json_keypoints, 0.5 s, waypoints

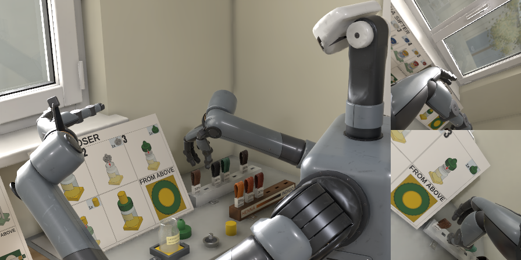R 584 -474 134, -6 -18 -98, 94 -34 0, 31, tips 17 23 124, 26 71 125, 6 71 125, -13 40 67. L 627 45 438, -4 -99 12, -97 7 25, 96, tips 17 13 122, 29 -106 123, 6 -107 125, -18 -107 121. Camera -140 1105 839, 40 -86 -33, -91 -41 -3
{"right": {"points": [591.9, -453.1, 251.7, 560.3, -465.3, 133.7, 608.6, -482.9, 133.8], "thumb": [17.1, 22.8, 123.6], "index": [25.7, 70.7, 124.6], "middle": [5.6, 70.8, 124.5], "ring": [-13.1, 40.0, 66.5]}, "left": {"points": [631.6, 164.0, 424.1, 570.9, 48.8, 452.6, 683.1, 41.1, 423.9], "thumb": [16.8, 12.6, 122.0], "index": [29.1, -105.9, 123.5], "middle": [5.6, -106.9, 124.6], "ring": [-18.0, -107.0, 121.0]}}

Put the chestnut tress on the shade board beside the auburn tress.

{"right": {"points": [609.5, -449.5, 212.2, 578.5, -461.2, 94.0, 627.0, -478.8, 94.3], "thumb": [17.2, 22.8, 123.6], "index": [25.9, 71.0, 124.6], "middle": [5.6, 71.0, 124.5], "ring": [-13.2, 40.1, 66.4]}, "left": {"points": [631.7, 164.1, 424.0, 571.0, 48.9, 452.5, 683.1, 41.2, 423.8]}}
